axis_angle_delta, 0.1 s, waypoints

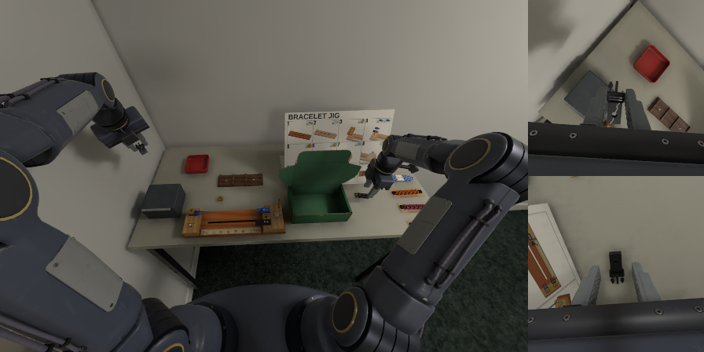R 493 -442 48, -1 1 -100, -99 14 1, 40. L 532 349 285, 37 12 -92, 59 -80 14, 23. Base. Head -3 50. Camera 50 -5 689, 64 -3 -77, -5 -100 0

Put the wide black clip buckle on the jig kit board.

right position: 0.0 0.0 -3.0; rotation: -0.10 -0.82 0.56 0.7
left position: -0.1 0.0 -0.1; rotation: -0.32 -0.11 0.94 0.9; gripper: 0.0
base: 0.0 0.1 0.0
head: 0.2 0.0
